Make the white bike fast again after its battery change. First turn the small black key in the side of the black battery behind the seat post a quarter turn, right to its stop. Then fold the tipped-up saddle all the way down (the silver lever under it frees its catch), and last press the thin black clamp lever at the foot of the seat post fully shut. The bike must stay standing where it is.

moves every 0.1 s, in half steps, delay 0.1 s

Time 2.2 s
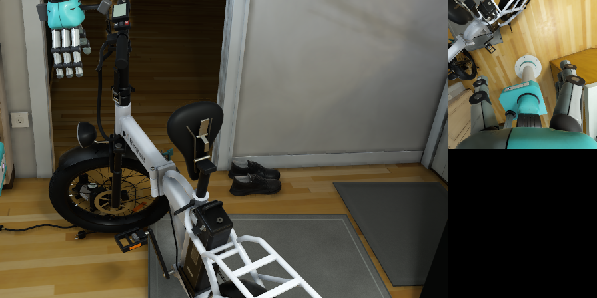C528 R434595509520598504495505400106t500436622i519562623m500562623r481562623

hold
R503516504500490498500t500503500i500496500m500496500r500496500
R511540509501478494500t500507500i500493500m500493500r500493500
R518564516501466490500t500510500i500490500m500490500r500490500
R522580519502456488500t500510499i500490499m500490499r500490499
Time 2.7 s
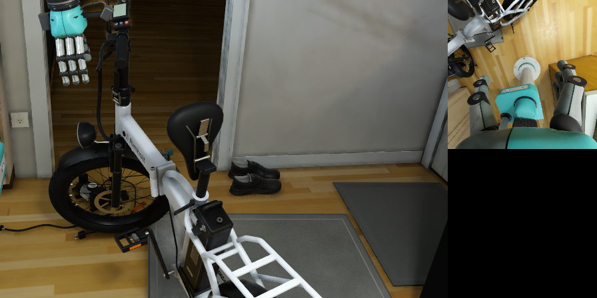C528 R436603511523597507511505401098t500443622i519555624m500555624r481555624

R523586521502450486500t500509499i500490499m500490499r500490499
R525588523504450482500t500508500i500490500m500490500r500490500
R527590524505450480500t500507500i500489500m500489500r500489500
R527592524505450480500t500506500i500489500m500489500r500489500
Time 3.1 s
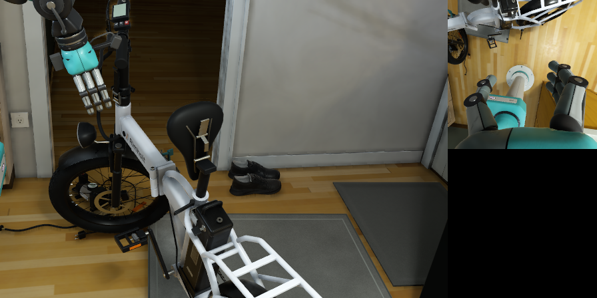C528 R442622517530594519547503412076t500452622i519543623m500543623r481543623

R527594524507452479500t500507500i500489500m500489500r500489500
R529594524509454477500t500508499i500495500m500495500r500495500
R531594524509454475500t500509499i500496500m500496500r500496500
R531596528510456471500t500510500
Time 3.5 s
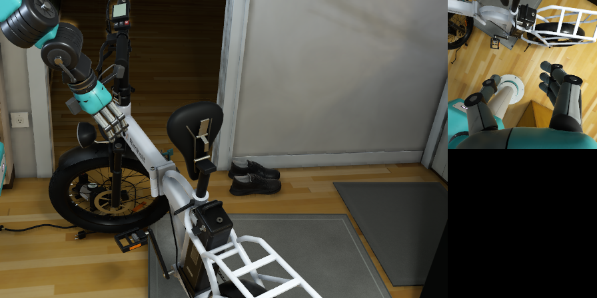C528 R449643522535587536575497434060t500459622i519534623m500534623r481534623

R533600528510458467500t500502500i500496500m500496500r500496500
R535604529511460465500t500514499i500490499m500490499r500490499
R538608531513464463500t500502500i500499500m500499500r500499500
R538610533513468461500t500505500i500499500m500499500r500499500
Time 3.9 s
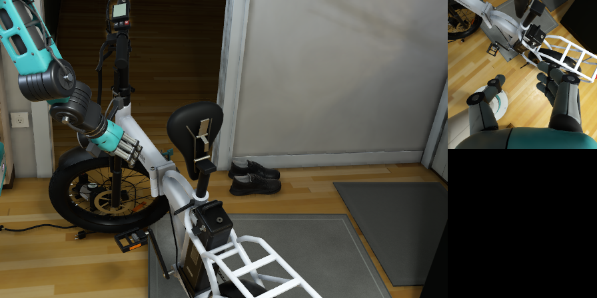C528 R457665529542574554589480458044t500468622i519527623m500527623r481527623

R540610533511472459500t500498500i500505500m500505500r500505500
R542612536510480457500
R544612538506488456500i500503500m500503500r500503500
R544612538504494456500
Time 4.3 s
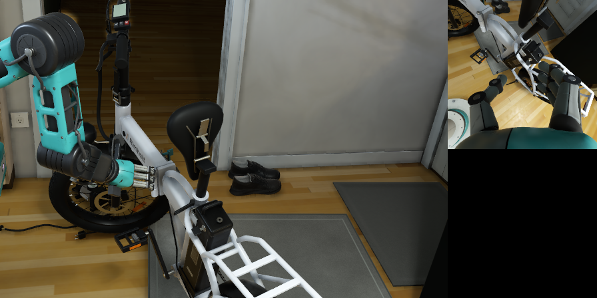C528 R466689537552555565585456470050t500467622i519531623m500531623r481531623

R543610540497500457500
R545610542493508459500
R545604544486516464500
R541598544480520471500
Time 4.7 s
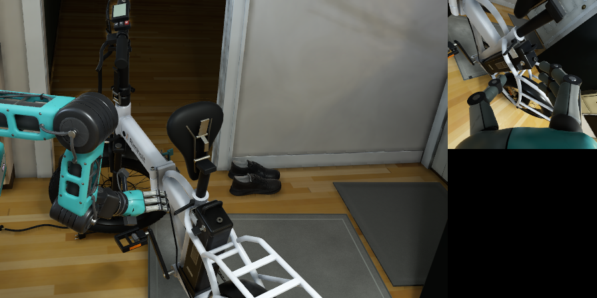C528 R475712546569541560567432470051t500467622i519532623m500532623r481532623

R537582539477520479500
R532568534476520485500
R527550528479516489500
R519534523483512494500
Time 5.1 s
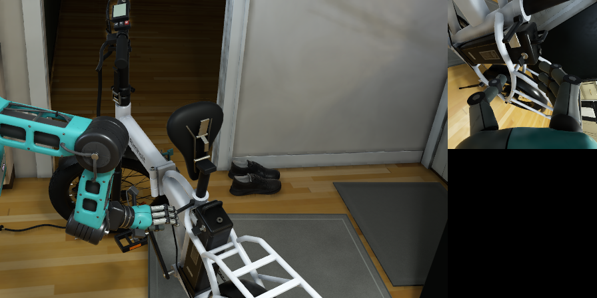C528 R482727553581541543554420474051t500467622i519532623m500532623r481532623

R512518514490508497500
hold
R502500500498502500500
hold
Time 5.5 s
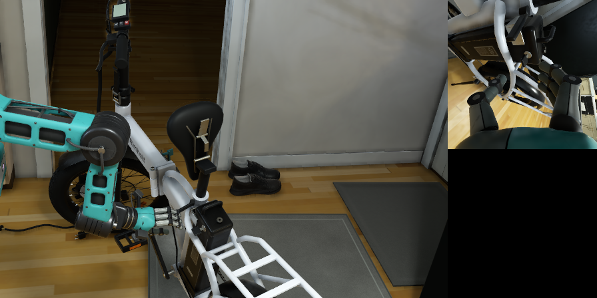C528 R484730554583541538552418476051t500467622i519532623m500532623r481532623

hold
R502502502
R509508505503500492500t500504500i500496500m500496500r500496500
R519514507504502484500t500507500i500493500m500493500r500493500
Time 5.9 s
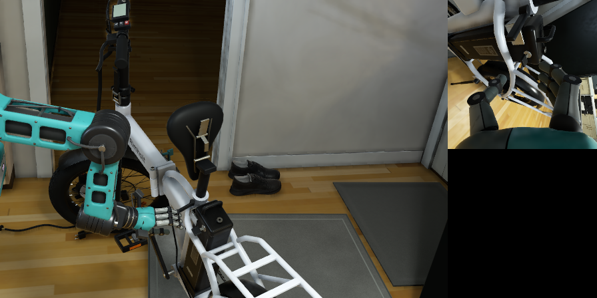C528 R485730555584539538550417475050t500467622i519531623m500531623r481531623

R529520508503502478500t500510500i500490500m500490500r500490500
R535522513503502476500t500512500i500489500m500489500r500489500
R536522515505502478500t500504500i500498500m500498500r500498500
R534518515504502484500t500515496i500493499m500493499r500493499
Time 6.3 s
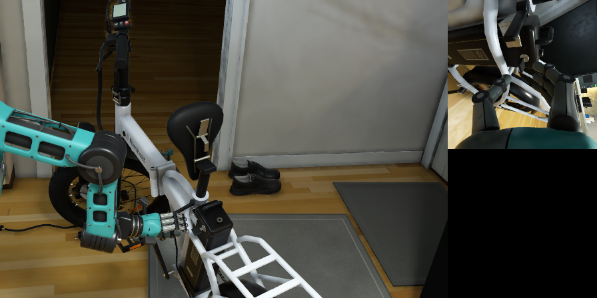C528 R492734557590524537536411472029t500477622i519521623m500521623r481521623

R531510512501502490500t500502500i500498500m500498500r500498500
R527506512t500503500i500496500m500496500r500496500
R523504511t500508498i500495499m500495499r500495499
R519502509t500499501i500500501m500500501r500500501
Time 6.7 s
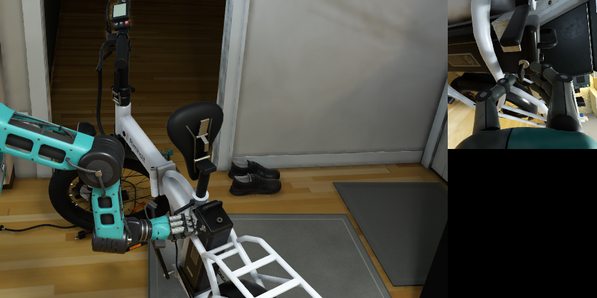C528 R498736560591520537531410471020t500483621i519518623m500518623r481518623

R512500504t500502500i500499500m500499500r500499500
Rt500497502i500500501m500500501r500500501
Rt500498501
hold
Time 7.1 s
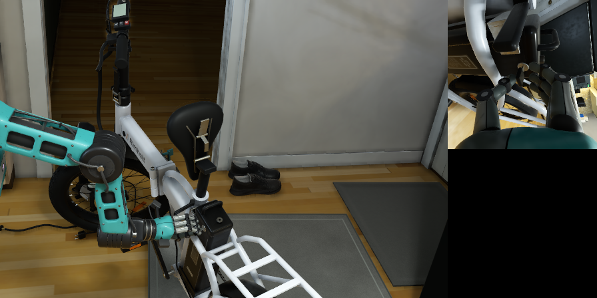C528 R499736560591520537532410471020t500482622i519517623m500517623r481517623

Rt500502500i500498500m500498500r500498500
R500500500502500500500t500505500i500495500m500495500r500495500
R500500500504500502500i500494500m500494500r500494500
R500500500504500502500t500505500i500494500m500494500r500494500
R500498500506500503500t500499500i500494500m500494500r500494500
R500498500511500506500i500494500m500494500r500494500
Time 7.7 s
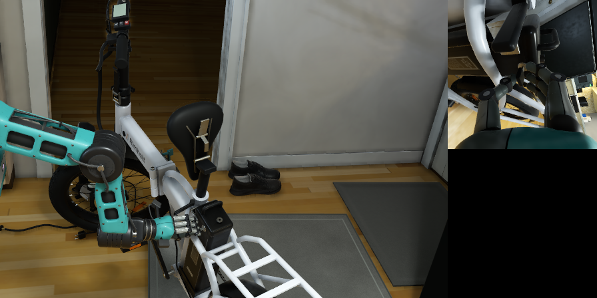C528 R499736560591520537533411469011t500485622i519511624m500511624r481511624

R500498500519498509500i500494500m500494500r500494500
R500500498529498512500t500503499i500499499m500499499r500499499
R500500498534498517500t500512496i500496498m500496498r500496498
R500500498538498519500t500520491i500493496m500493496r500492495
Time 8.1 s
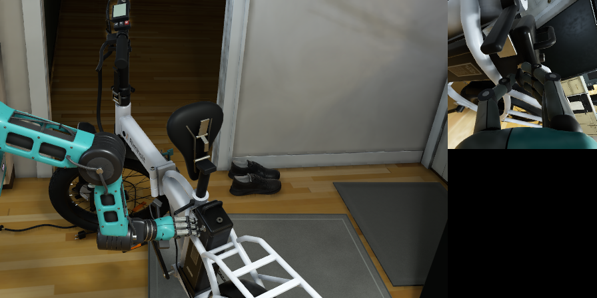C528 R499736560589521542540420455008t500484622i519506623m500506623r481507624

R502498498542500520500t500517493i500494497m500494497r500491496
R502498498542500521500t500519491i500494497m500492496r500489495
R500498498542498521500t500519490i500495498m500489495r500489495
R501498496542500521500t500519490i500496498m500486493r500489495
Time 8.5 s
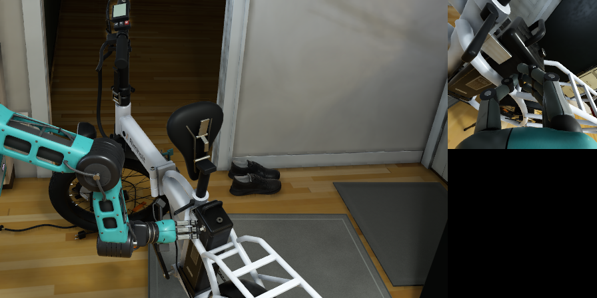C528 R499736560585521549551444435002t500489621i519499620m500507623r481504622

R500498498544500522500i500496498m500484492
R500498498541500523500t500522487i500496498m500482491r500489494
R500498498541500523500t500521488i500498499r500489495
R500498498541500523500t500518490m500483492r500491496
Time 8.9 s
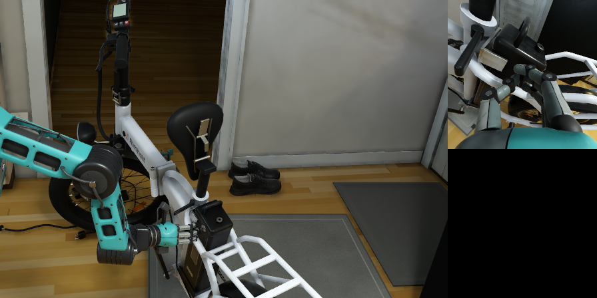C528 R500736560581519555558477422002t500490620i519494617m500507623r481504622

R500498498539500523500t500520488i500499500m500481490r500489495
R500498498536500521500t500517491i500501501m500482491r500490496
R502498498532500520500r500491496
R502498498526500517500
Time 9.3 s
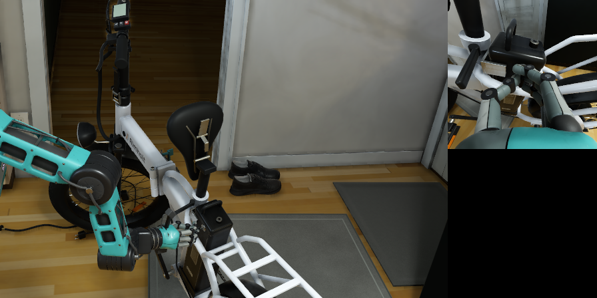C528 R500736560579516560559509420002t500491620i519494618m500507623r481503622

R500498498521500513500t500519490i500500499m500481490r500490495
Rt500521487i500498498m500480489r500487493
R500498500506500503500t500524485i500496498m500478488r500484492
R500498500502500500500t500525484i500496498m500478487r500483491
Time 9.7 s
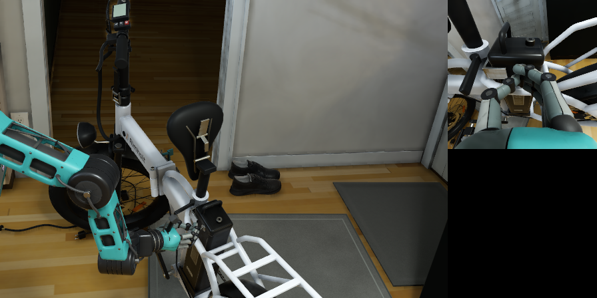C528 R500736560577515562558523422001t500491620i519494617m500507623r481505623

Rt500526484m500477487r500482491
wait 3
R500496500
hold
Rt500525484m500476486r500482490
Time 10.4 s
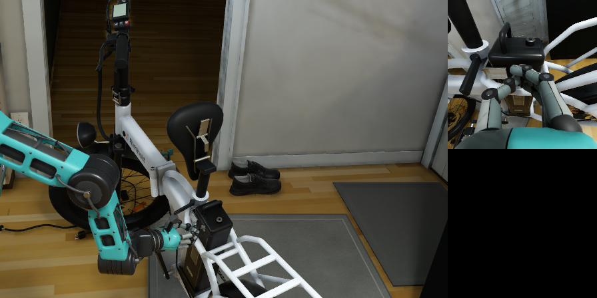C528 R500736560577515562558523422001t500491620i519490615m500507623r481506623

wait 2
R500496498t500513493m500487494r500490496
R497496496t500501500m500499500r500500501
R484496484500500502500t500499500i500501500m500501500r500501500
R468496468495500505500
R450494453491500509500t500500499i500502500m500500499r500500499
R440480450489500511500t500496500i500510504m500504500r500505500
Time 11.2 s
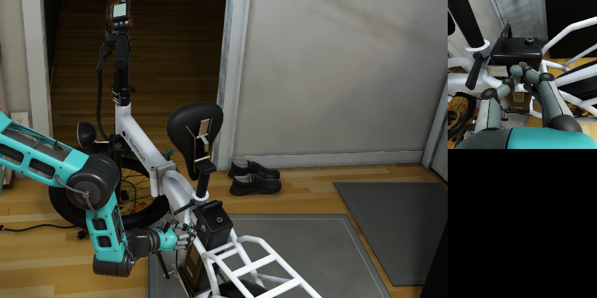C528 R495735555577518561557523421003t500490621i519491615m500508623r481506623

R444442467487500510500t500492501i500519506m500508500r500509500
R453404492484500512500t500488501i500523506m500510500r500512500
R463386509482500512500t500487501i500521504m500511500r500512500
R469380518484500512500t500486501i500519503m500512500r500512500
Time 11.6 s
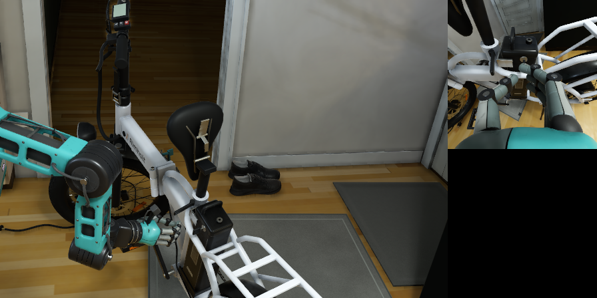C528 R484720549576531557554519418019t500482621i519510621m500516623r481516623

R471380520484500512500t500486500i500516501m500512500r500512500
R471380522484498512500t500486500i500515501m500512500r500512500
R471380520484498512500t500487500i500514500m500512500r500512500
R473380521484500512500t500487500i500513500m500512500r500512500
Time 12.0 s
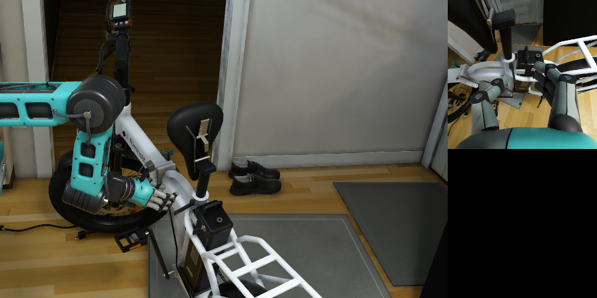C528 R478695553572544553553513416048t500467622i519529623m500529623r481529623

R473380523484500512500t500487500i500513500m500512500r500512500
R473380521484500512500t500487500i500512500m500512500r500512500
R475382521482502512500t500487500i500512500m500512500r500512500
R481384524482502512500t500487500i500512500m500512500r500512500
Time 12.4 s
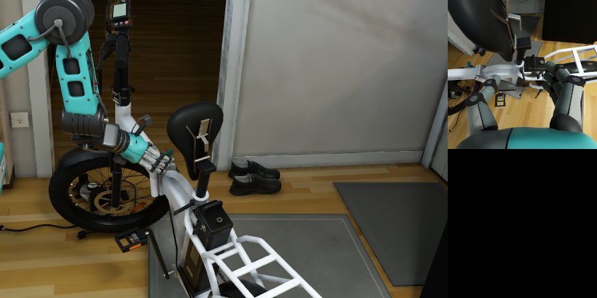C528 R472669558569555548552508415076t500453622i519544623m500544624r481544624

R494392533482502512500t500487500i500512500m500512500r500512500
R509408543484502512500t500488500i500512500m500511500r500511500
R526440550489502511500i500509499m500509499r500509499
R536472549491500507500r500506499
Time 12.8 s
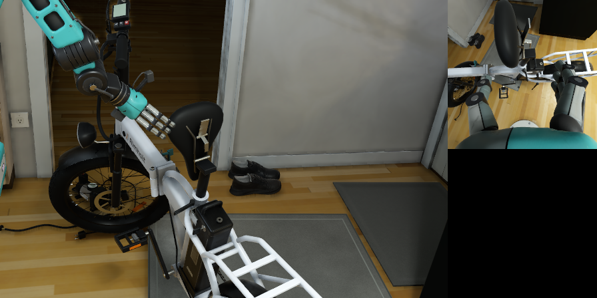C528 R471647565564565540551503414106t500438623i519560623m500559624r481559624

R535490541494500503500i500502500r500503500
R524496529496500501500
R514498516498500502500m500501500
hold
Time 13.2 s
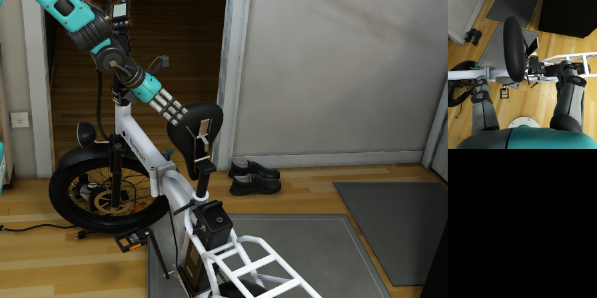C528 R477645573562569537551501414106t500436622i519563623m500562623r481563623

hold
hold
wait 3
R500502500
R500504500
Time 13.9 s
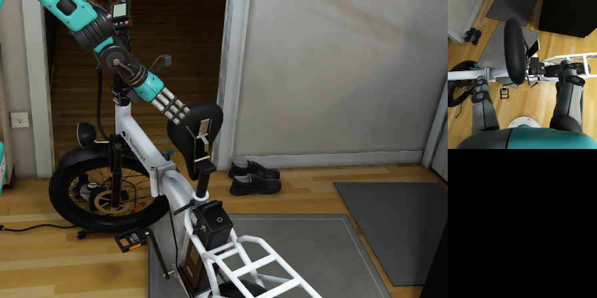C528 R478645573562569537551501414106t500436622i519563623m500563623r481563623

hold
hold
hold
R513506508t500504500i500496500m500496500r500496500
R526514517t500505500i500495500m500495500r500495500
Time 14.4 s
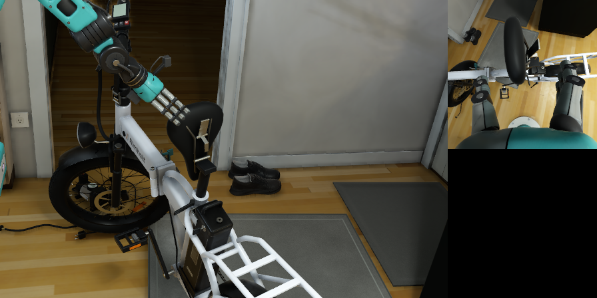C528 R478645574562569537551501414106t500436622i519563623m500563623r481563623

R537522523i500495500m500495500
R543526526t500503499i500496500m500496500r500496500
R543528526t500503500
R539528525t500503501r500499500
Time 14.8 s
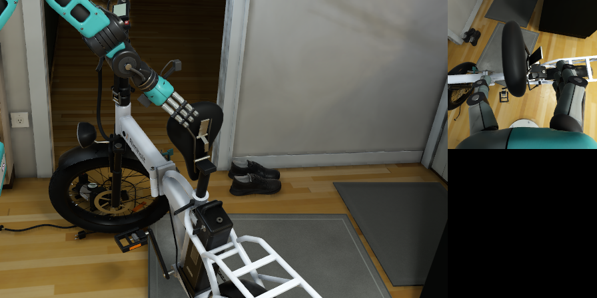C528 R486650579562569537551501414100t500441622i519556624m500556623r481556624

R534524520t500514503i500493501m500493501r500494501
R526520515t500501500i500500499m500500499r500499500
R521516513t500506501i500497501m500496501r500497501
R517514512t500495498i500503499m500503499r500502499
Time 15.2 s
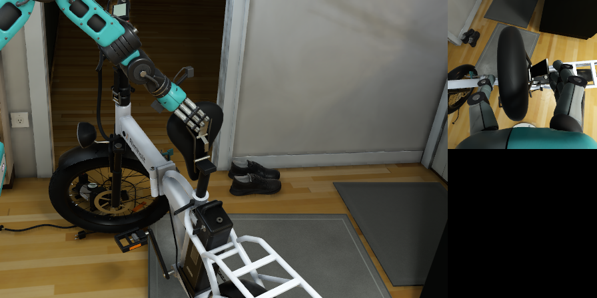C528 R493655583562569537551501414090t500448624i519552624m500552623r481553624

R511508507
R504504502t500496498
hold
Rm500501500
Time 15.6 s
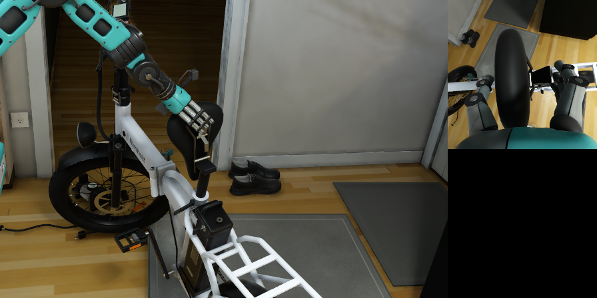C528 R495657584562569537551501414095t500444622i519555623m500554623r481554623

Rt500503500i500498500m500497500r500499500
Rt500506500i500494500m500494500r500495500
R500500502t500509500i500491500m500491500r500492500
Rt500510500i500490500m500489500r500490500
R498500502t500508500i500499500m500489500r500489500
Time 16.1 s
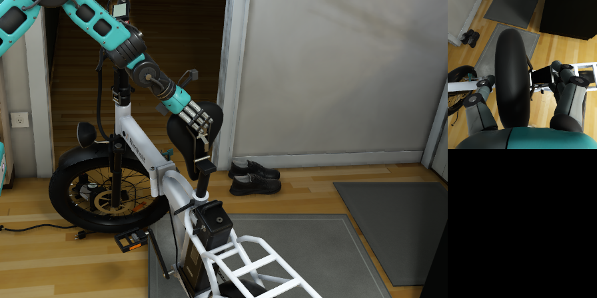C528 R495657584562569537551501414080t500452622i519549623m500546623r481547623

R498498504t500506500m500494501r500489500
R497498506t500494500m500500501r500488500
Rr500493500
R497500506t500510501i500491501m500491500
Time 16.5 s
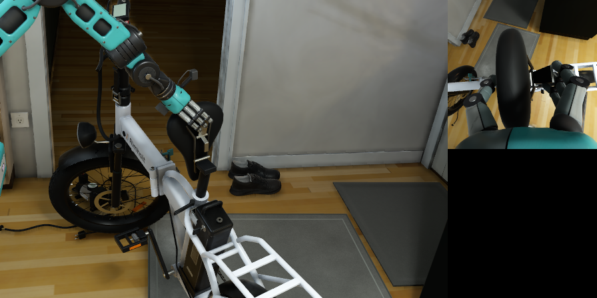C528 R494657585562569537550501414082t500450622i519550623m500547623r481539623

R497500508t500528498i500483501m500483500r500488499
R495500507t500540494i500477501m500477499r500481498
R497498506
R500498502t500533491i500483498m500478497r500482497
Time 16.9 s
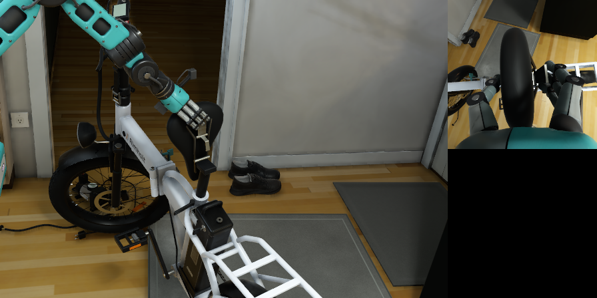C528 R493657586562569537551501414057t500464623i519535624m500535623r481531623

Rt500533489i500487497m500480496r500480496
Rt500534488i500486497m500479496r500478495
Rt500535487i500485497m500477495r500476495
Rt500535488
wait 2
R505498495506498503500
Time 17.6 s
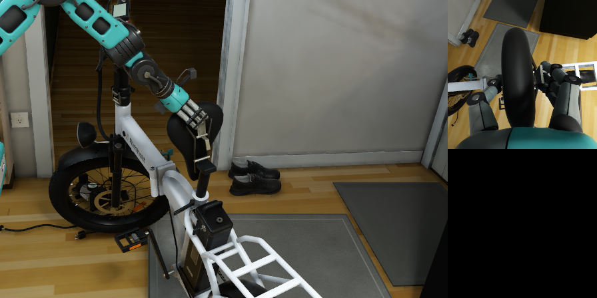C528 R493657586562570536550500413055t500464622i519534623m500534623r481531623

R508496487513498506500
R513496479519496509500
R517494474521496511500i500488498m500480496r500478495
R522494467525498513500
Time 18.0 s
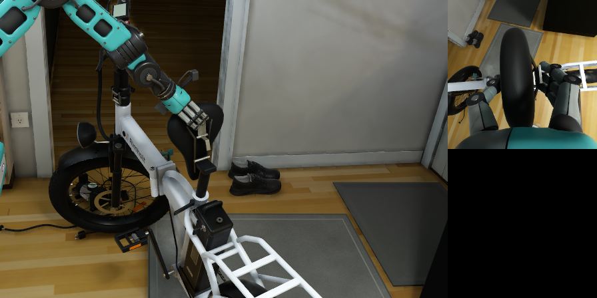C528 R494657585558570542551509415056t500461622i519530623m500531622r481529622

R525494463528498516500i500493499m500484497r500481496
R525496463528496516500
R522498467528496514500
R520500472526498513500t500539487i500491499r500480496
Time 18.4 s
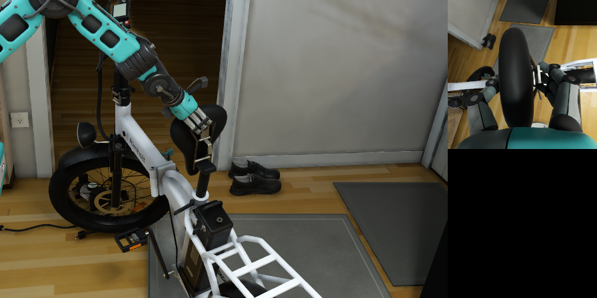C528 R498657579550567554551528419056t500462622i519531623m500532623r481529623

R517500478521498511500
R510500487513498506500
Rt500537488i500488498m500480496r500478495
hold
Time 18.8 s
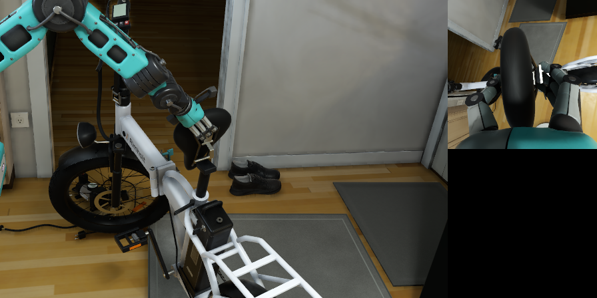C528 R500657575545564562549540423056t500463621i519532623m500533623r481531623

hold
R512500485508498501500t500520497i500494499m500490499r500488498
R520502470510500503500t500501500i500500501m500500501r500500501
R525506459510502503500t500499500i500501500m500501500r500501500
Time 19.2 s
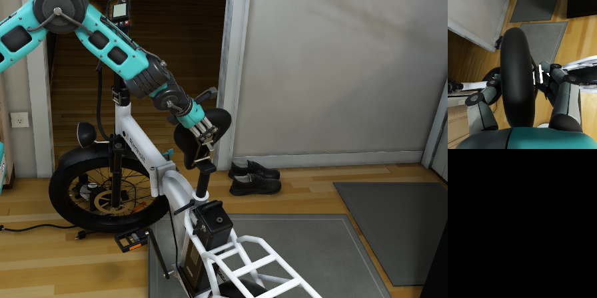C528 R501658573544564563549542424056t500462621i519533623m500533623r481530623

R528508453508504503500r500502500
R529508447504508501500t500505500i500497499m500499499r500503500
R525512447500510498500i500497500m500498500r500503500
R525514449496514498500t500506501i500503500m500499500r500506500
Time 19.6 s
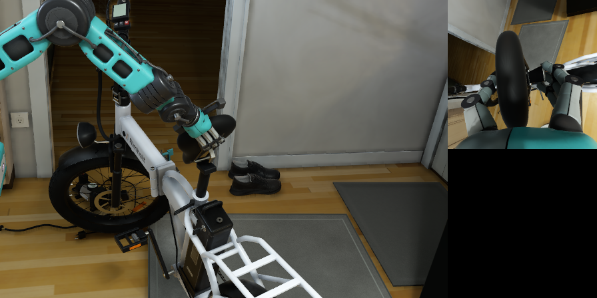C528 R506660565545562564545546423075t500452621i519535623m500541623r481532623

R523518448492516497500t500504501i500508500m500503500r500511500
R521520450489518494500t500499501i500511500m500509500r500513500
R518522452485518494500t500495502i500512500m500511500r500514500
R518524456483520494500t500493501i500512500m500511500r500513500
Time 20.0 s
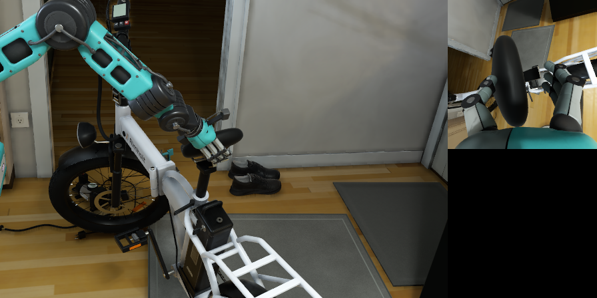C528 R511663554555564554537540416080t500450621i519543623m500544623r481543623

R518526458485520494500t500492501i500512500m500511500r500512500
R517528464489516494500t500493501i500511500m500511500r500511500
R516530472490510497500i500508500m500510500r500510500
R515530480494506499500t500502503i500506500
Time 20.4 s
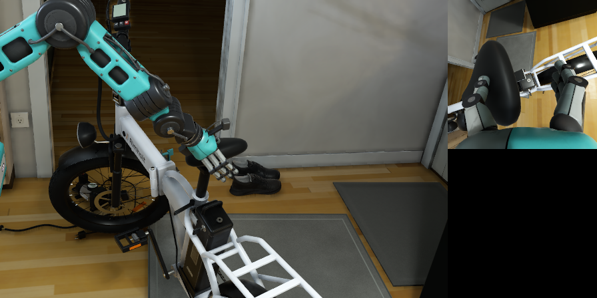C528 R515668545563566541528531409106t500436621i519558623m500558623r481559623

R512526487496504499500t500506503
R507516493t500508503
Rt500501501
Rt500497499
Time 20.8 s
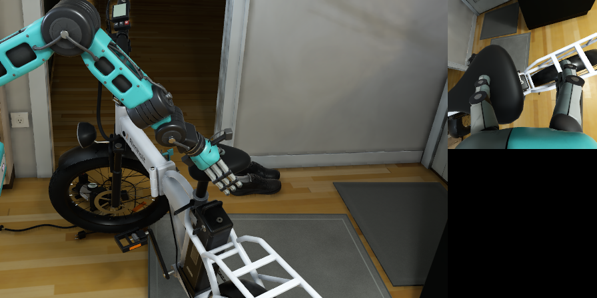C528 R517672543564566538526528408106t500440623i519563623m500563623r481563623

R498502502
Rt500497499
R496498498t500498499
R475488487504502501500
